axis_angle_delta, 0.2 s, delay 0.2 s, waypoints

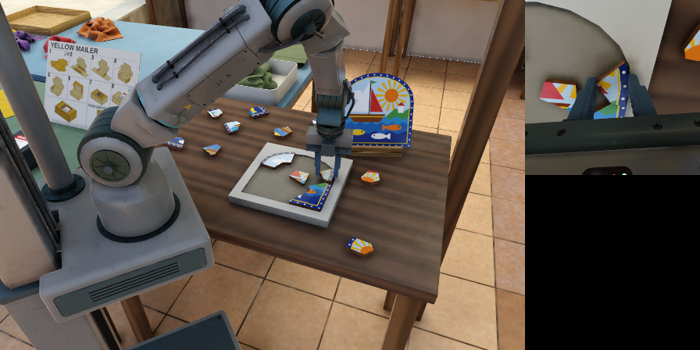R 538 53 43, 0 0 -100, 81 -59 0, 36. Base. Camera 65 -648 690, 30 73 -62, 91 -41 -3

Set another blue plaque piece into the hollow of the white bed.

position: 0.1 -0.2 -0.7; rotation: 0.59 0.35 0.73 0.7; gripper: 2.7
base: 0.0 0.0 0.0
